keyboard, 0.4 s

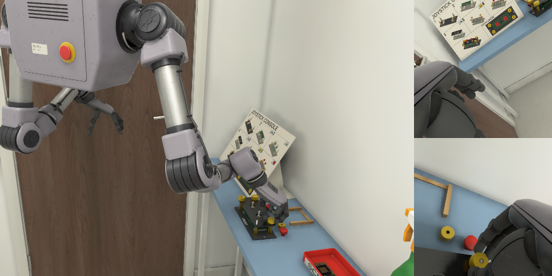R 248 619 991, 0 100 2, 98 0 -19, 17, tips 16 30 124, 22 62 125, 5 63 125, -12 42 56, -28 40 51. L -373 465 1306, 0 100 0, -94 0 -34, 96, tips 15 12 123, 26 -105 124, 5 -106 125, -16 -106 122, -40 -102 103. Base. Camera 1484, 2 34 94, 100 -6 0

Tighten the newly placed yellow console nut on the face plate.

R> e27 x15
